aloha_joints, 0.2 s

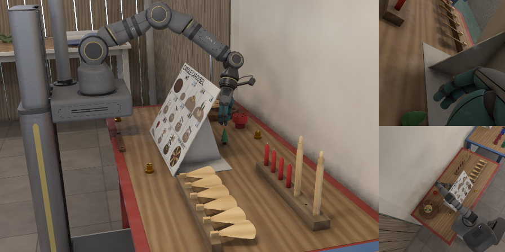R joints 3 59 -17 71 -21 68 124, 491 -210 90, -1 1 -100, -61 -79 0, 37, tips 12 14 105, 20 64 106, 5 64 105. Torso joints 595. Base. Camera 19 -1608 594, 22 92 -34, 97 -24 -2
[0.060, 1.030, -0.289, 1.244, -0.361, 1.194, 2.163, 0.46, 0.012, 0.014, 0.105, 0.020, 0.064, 0.106, 0.005, 0.064, 0.105, 0.595, 0.000, 0.000, 0.000]

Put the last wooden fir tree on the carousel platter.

[0.066, 1.038, -0.291, 1.253, -0.363, 1.175, 2.164, 0.46, 0.013, 0.014, 0.105, 0.020, 0.064, 0.106, 0.005, 0.064, 0.105, 0.595, 0.000, 0.000, 0.000]
